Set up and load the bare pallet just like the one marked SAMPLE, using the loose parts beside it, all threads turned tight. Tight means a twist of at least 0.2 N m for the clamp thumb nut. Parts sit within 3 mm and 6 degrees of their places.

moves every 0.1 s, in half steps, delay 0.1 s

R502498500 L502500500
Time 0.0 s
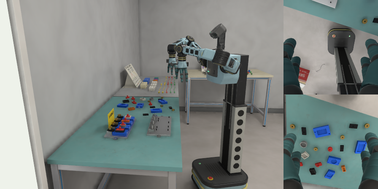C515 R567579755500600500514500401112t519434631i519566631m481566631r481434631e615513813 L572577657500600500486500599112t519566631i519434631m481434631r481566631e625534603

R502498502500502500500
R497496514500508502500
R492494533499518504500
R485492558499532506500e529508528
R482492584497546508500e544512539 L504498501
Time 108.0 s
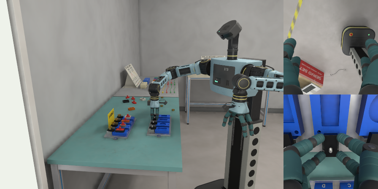C515 R520643632500600498487498401019t518482630i519518631m481518631r481483630e560571697 L609605490500600500462500593112t519566631i519434631m481434631r481566631e685556491

Rt500497500i500503500m500503500r500497500
Rr500498500
Rr500498500
hold
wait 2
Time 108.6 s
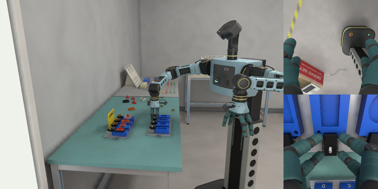C515 R520643632500600498487498401026t518479630i519521631m481521631r481479630e560571697 L609605490500600500462500593112t519566631i519434631m481434631r481566631e685556491

R503486505t500496500i500504500m500504500r500496500
R505472507m500505500
R512450523t500496501i500504500r500496501
R523434541
R540440570500498500500
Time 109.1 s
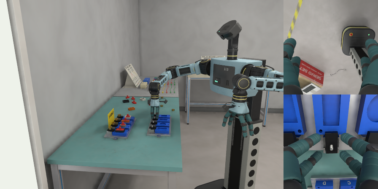C515 R521638634499600498487498401034t518475631i519525631m481526631r481475631e561569700 L608605490500600500462500593112t519566631i519434631m481434631r481566631e685556491

R555456598t500499500i500501500r500499500
R567476620502496498500
R573488633
R578496638
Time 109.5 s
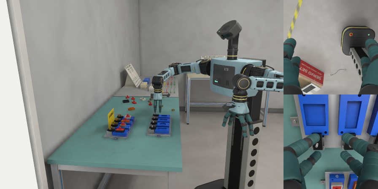C515 R527631646499600498488498401036t518474631i519526631m481526631r481474631e569565711 L609605490500600500462500593112t519566631i519434631m481434631r481566631e685556491

R580498641503496496500
R582502641
R582506641
R582518641500496498500e637450550
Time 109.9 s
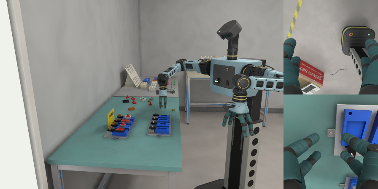C515 R541631671499600499490499401036t518474631i519526631m481526631r481474631e593556729 L609605490500600500462500593112t519566631i519434631m481434631r481566631e685556491

R580526639
R574536628500496498500
R565538612502498498500
R549532586
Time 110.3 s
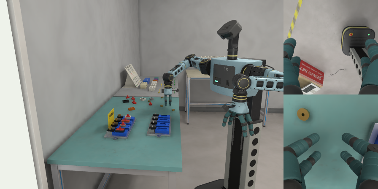C515 R553636693500600499492499400036t518474631i519526631m481526631r481474631e612549734 L609605490500600500462500593112t519566631i519434631m481434631r481566631e685556491

R535524561
R522514535
hold
hold
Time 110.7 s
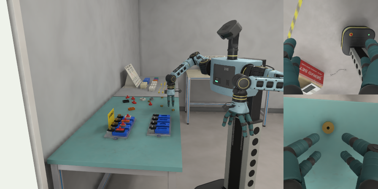C515 R558639702500600500492500400036t518474631i519526631m481526631r481474631e616547734 L609605490500600500462500593112t519566631i519434631m481434631r481566631e685556491

hold
hold
R502520502500498500500
R500538502
R500552502
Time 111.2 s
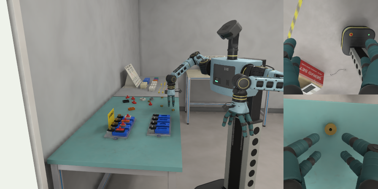C515 R558640703500600500493500400036t518474631i519526631m481526631r481474631e616546734 L609605490500600500462500593112t519566631i519434631m481434631r481566631e685556491

R500554500
R502544500
R504532501
hold
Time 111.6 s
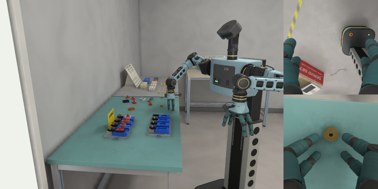C515 R558649703501600500493500400036t518474631i519526631m481526631r481474631e611549733 L608605490500600500462500593112t519566631i519434631m481434631r481566631e685556491

R502508500
hold
Rt500505500i500495500m500495500r500505500
hold
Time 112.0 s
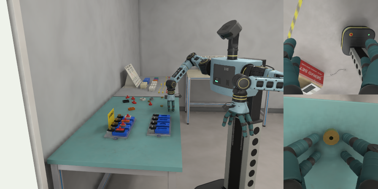C515 R558651703500600500493500400036t518474631i519526631m481526631r481474631e610549733 L609605490500600500462500593112t519566631i519434631m481434631r481566631e685556491

Rt500505500r500505500
Rt500505500i500495500m500495500r500505500
Rt500505500i500496500m500495500r500505500
Rt500501500i500499500m500499500r500501500
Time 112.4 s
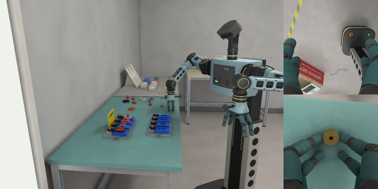C515 R558651703500600500493500400024t518480631i519521631m481520631r481480631e610549733 L609605490500600500462500593112t519566631i519434631m481434631r481566631e685556491

Rt500509497i500485495m500486495r500514495
Rt500517492i500473487m500475488r500526488
Rt500520490i500469484m500472485r500528485
Rt500517493i500474488m500485492r500515492
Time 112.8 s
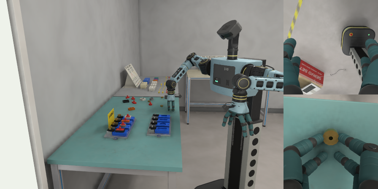C515 R558651703500600500493500400019t518483630i519518630m481506626r481494626e610549733 L609605490500600500462500593112t519566631i519434631m481434631r481566631e685556491

Rt500516494i500475489m500489495r500511495
Rt500514495i500476490m500491496r500509496
Ri500477491m500492497r500508497
Rt500513496i500479492m500493497r500507497
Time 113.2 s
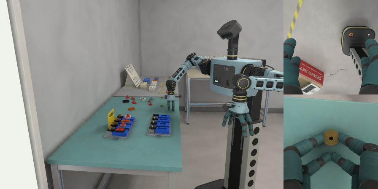C515 R558651703500600500493500400019t518483630i519518631m481506626r481494626e610549733 L609605490500600500462500593112t519566631i519434631m481434631r481566631e685556491

Rt500512497i500480493m500494498r500506498
R502496500t500510497i500483494m500497499r500503499
R502486498t500509497i500485494m500499499r500501499
R499468494500496500500t500507498i500488496m500502501r500498501e516500501
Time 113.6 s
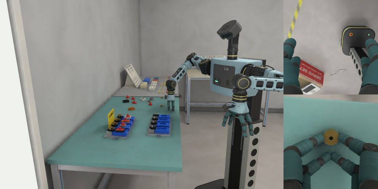C515 R558651703500600500493500400020t518483631i519519631m481506627r481494627e610549733 L608605490500600500462500593112t519566631i519434631m481434631r481566631e685556491

R492438476500486500500t500505498i500491497m500504501r500496501e522500502
R484410454500472502500t500504499i500493498m500505502r500495502
R473390424500452500500t500503499i500494498m500505502r500495502
R464384396500434500500t500505499i500492498m500502501r500498501
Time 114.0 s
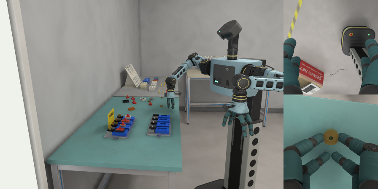C515 R556641699500600500502500400021t518482631i519519631m481510628r481490629e613549734 L609605490500600500462500593112t519566631i519434631m481434631r481566631e685556491

R455398372500418500500i500490497m500499500r500501500
R449420358500410500500t500506498m500498499r500502499
R446450350500406500500
R447474348500404500500t500505498i500492497m500501500r500500499
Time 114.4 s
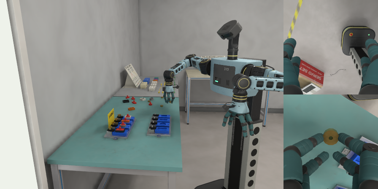C515 R549625679500600501544501410021t518482631i519519631m481511629r481490629e598554731 L609605490500600500462500593112t519566631i519434631m481434631r481566631e685556491

R447488346498404500500r500499501
R447494346498404500500m500501500r500499500
R447496346498404500500t500507498i500489496m500498499r500502499e369542396
R447498346498404502500t500508497i500487495m500495498r500505498
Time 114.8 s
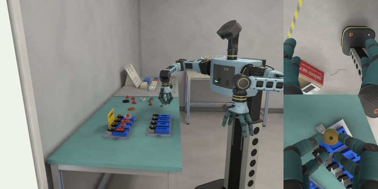C515 R540623654501600500584500445021t518482631i519519631m481511629r481489629e575562718 L608605490500600500462500593112t519566631i519434631m481434631r481566631e685556491

R447500346498404502500t500509497i500486495m500494498r500505498
R447504346500404502500i500486495
R447514346498406502500
R447526346497406504500t500508498i500487496m500499500r500501500
